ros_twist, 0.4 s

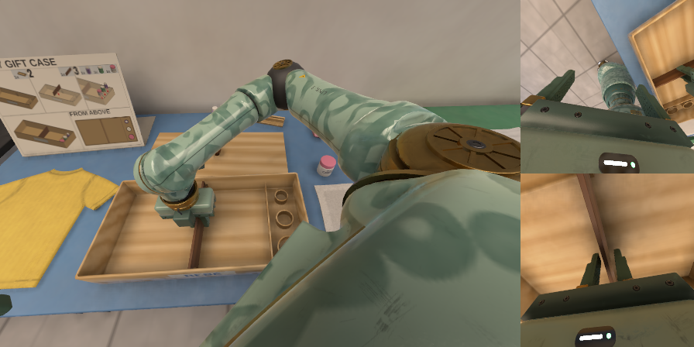R 392 -94 42, -1 0 -100, -70 -71 0, 25. L 381 198 232, 1 0 -100, -1 -100 0, 110. Base. Head -48 52. Camera 149 -56 489, 41 -46 -79, -74 -67 0

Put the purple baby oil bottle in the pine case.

right_twist: {linear: {x: 0.005, y: -0.005, z: 0.096}, angular: {x: 0.00, y: 0.00, z: 0.01}}
right_gripper: {position: 0.028}
left_twist: {linear: {x: 0.000, y: 0.000, z: 0.000}, angular: {x: 0.00, y: 0.00, z: 0.00}}
left_gripper: {position: 0.110}
cmd_vel: {linear: {x: 0.000, y: 0.000}, angular: {z: 0.000}}
head: {pan: 0.00, tilt: 0.00}
